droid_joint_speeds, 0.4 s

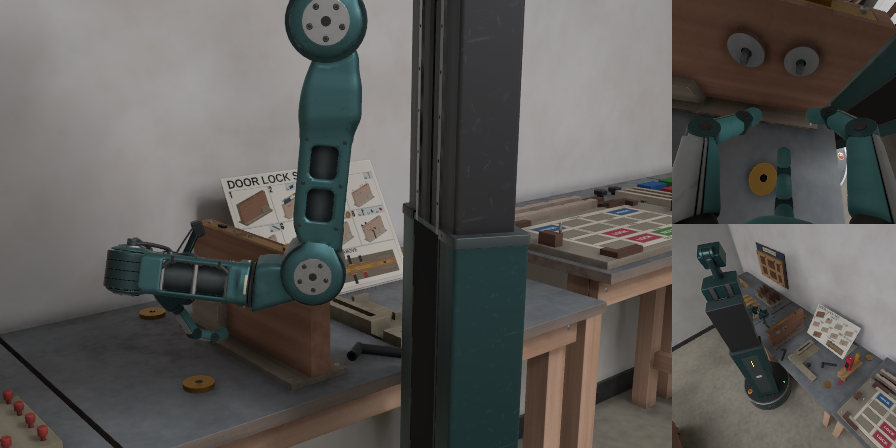R joints 13 -2 100 -74 -105 -145, 203 -206 128, -73 -33 -60, -21 94 -26, 60, tips 0 -39 153, 33 19 152, -33 19 153. Torso joints 698. Base. Camera 324 1139 592, -21 -95 -23, -98 22 0

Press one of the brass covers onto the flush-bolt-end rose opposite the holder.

[0.23, -0.11, 0.51, 0.60, 0.12, 0.37, 0.59, 0.000, 0.000, 0.000, 0.000, 0.000, 0.000, 0.000, 0.000, 0.000, 0.000, 0.000, 0.000, 0.000]
